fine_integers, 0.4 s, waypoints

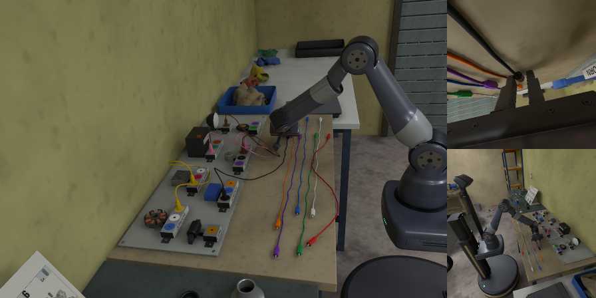R 516 -264 15, -1 -77 -64, 100 -2 1, 19. Base. Camera 372 1089 684, 26 -85 -46, -96 -24 -11
51623,-26375,1545,17199,16810,-7984,1919,0,0,0

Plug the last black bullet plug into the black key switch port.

51650,-26307,1891,17205,16812,-7982,26,-6,20,3
